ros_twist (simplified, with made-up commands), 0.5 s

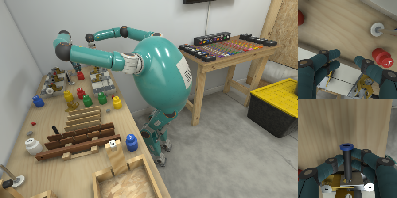R 601 -64 924, 1 0 -100, -72 -69 -1, 10, tips 0 -14 145, 12 13 147, -12 13 147. L 560 193 1003, 1 0 -100, 92 -40 1, 26, tips 0 22 145, 12 -21 146, -12 -21 146. Base. Camera -387 948 1443, 36 -73 -57, -92 -40 -7

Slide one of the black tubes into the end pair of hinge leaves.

right_twist: {linear: {x: -0.012, y: 0.013, z: 0.000}, angular: {x: 0.00, y: 0.00, z: 0.00}}
right_gripper: {position: 0.000}
right_thumb: {thumb_x: 0.000, thumb_y: 0.000, thumb_z: 0.000}
right_index: {index_x: 0.000, index_y: 0.000, index_z: 0.000}
right_middle: {middle_x: 0.000, middle_y: 0.000, middle_z: 0.000}
left_twist: {linear: {x: 0.000, y: 0.000, z: 0.000}, angular: {x: 0.00, y: 0.00, z: 0.00}}
left_gripper: {position: 0.026}
left_thumb: {thumb_x: 0.000, thumb_y: 0.000, thumb_z: 0.000}
left_index: {index_x: 0.000, index_y: 0.000, index_z: 0.000}
left_middle: {middle_x: 0.000, middle_y: 0.000, middle_z: 0.000}
cmd_vel: {linear: {x: 0.000, y: 0.000}, angular: {z: 0.000}}
